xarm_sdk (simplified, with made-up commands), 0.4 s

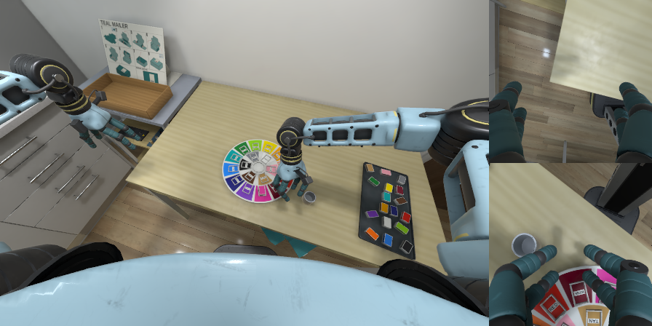R 338 -142 84, -38 -17 -91, -41 91 1, 31, tips 19 -24 131, 19 24 131, -19 23 131, -19 -23 131. L 439 444 195, 0 0 -100, 0 -100 0, 112, tips 19 66 131, 19 -66 131, -19 -66 131, -19 66 131. Base. Camera 122 5 610, 52 3 -85, 5 -100 0
right.set_servo_cartesian([337.6, -141.8, 84.1, 179.6, -24.7, -155.7])
right.set_gripper_position(236)
right.move_thumb(18.6, -23.6, 130.9)
right.move_index(18.6, 23.7, 131.1)
right.move_middle(-18.6, 23.1, 130.8)
right.move_ring(-18.6, -23.3, 131.1)
left.set_servo_cartesian([438.9, 443.9, 195.0, 179.9, 0.1, 0.0])
left.set_gripper_position(850)
left.move_thumb(18.6, 66.1, 131.0)
left.move_index(18.6, -66.1, 131.0)
left.move_middle(-18.6, -66.1, 131.0)
left.move_ring(-18.6, 66.1, 131.0)
base.move(0.0, 0.0, 0.0)

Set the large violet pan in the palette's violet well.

right.set_servo_cartesian([322.6, -252.1, 86.8, 180.0, -25.0, -131.6])
right.set_gripper_position(238)
right.move_thumb(18.6, -24.0, 130.9)
right.move_index(18.6, 23.0, 131.0)
right.move_middle(-18.6, 23.1, 130.0)
right.move_ring(-18.6, -23.4, 130.4)
left.set_servo_cartesian([439.1, 444.1, 194.9, 180.0, 0.1, 0.0])
base.move(0.0, -0.1, 0.0)
